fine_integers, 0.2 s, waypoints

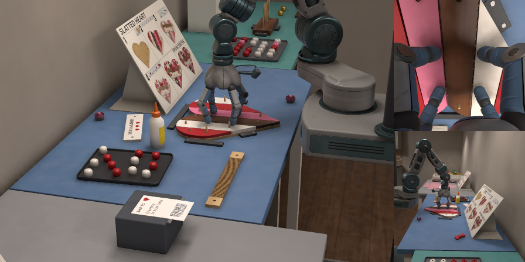R 416 -7 36, 0 0 -100, 69 72 0, 81, tips 0 -50 158, 50 0 158, 0 50 158, -50 0 158. Base. Camera 2 1707 783, 25 -87 -41, -96 -27 -1
41612,-745,3589,-11686,-29129,37,8148,0,-5029,15755,4984,0,15762,0,5019,15778,-5007,0,15776,0,0,0

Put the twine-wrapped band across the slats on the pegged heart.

41584,-705,4583,-11686,-29127,42,7880,0,-4733,15747,4727,0,15758,0,4736,15772,-4748,0,15770,-24,0,-3
